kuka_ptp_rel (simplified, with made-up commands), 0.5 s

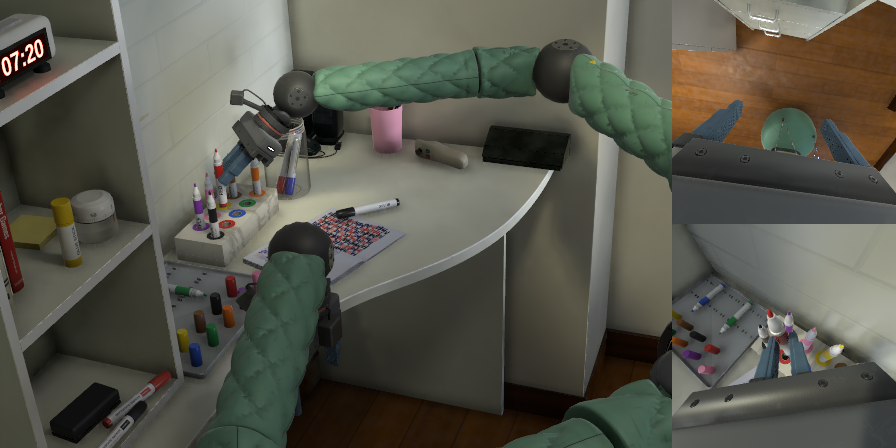R joints 97 46 -97 78 106 -41 -26, 1040 -266 906, 56 50 -66, 75 -64 15, 15. L joints 88 53 -79 126 94 -98 73, 613 187 865, 0 0 -100, 0 -100 0, 110. Torso joints 462. Base. Camera 9 1191 1768, 42 -77 -49, -89 -44 -7

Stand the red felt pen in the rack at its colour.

R: PTP_REL {A1 -2.25, A2 0.34, A3 0.11, A4 -0.16, A5 2.12, A6 2.37, A7 4.42}
R: GRIP(0.0)
L: PTP_REL {A1 -0.04, A2 0.01, A3 -0.03, A4 0.04, A5 -0.06, A6 0.04, A7 0.02}
